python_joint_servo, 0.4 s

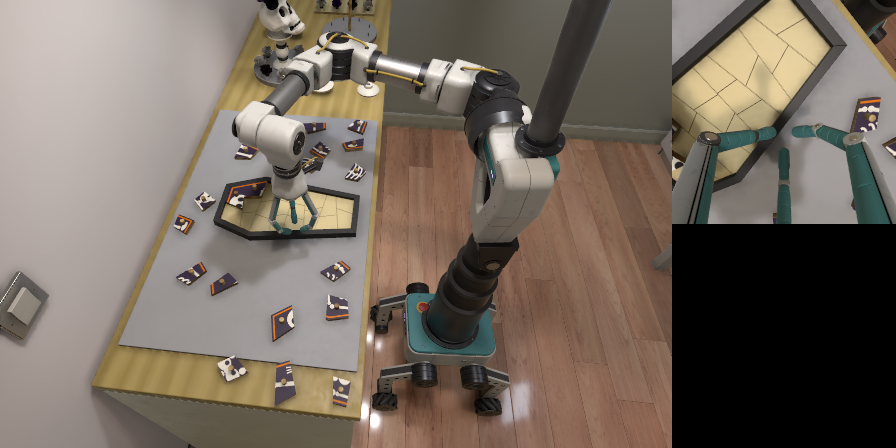R joints 97 25 -86 95 -88 95 149, 500 -7 71, 0 0 -100, -20 98 0, 25, tips 0 -19 200, 17 9 199, -16 9 199. Torso joints 289. Base. Camera 361 610 920, 3 -60 -80, -100 -5 -1
arm.servo_j([1.698, 0.439, -1.503, 1.660, -1.534, 1.661, 2.592])
arm.gripper.move(0.025)
arm.move_thumb(0.000, -0.019, 0.200)
arm.move_index(0.017, 0.009, 0.199)
arm.move_middle(-0.016, 0.009, 0.199)
torso.move(0.289)
base.move(0.000, 0.000, 0.000)

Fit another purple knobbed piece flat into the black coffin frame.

arm.servo_j([1.697, 0.455, -1.501, 1.671, -1.534, 1.660, 2.588])
arm.move_thumb(0.000, -0.018, 0.199)
arm.move_index(0.016, 0.009, 0.199)
base.move(0.009, 0.107, 0.080)
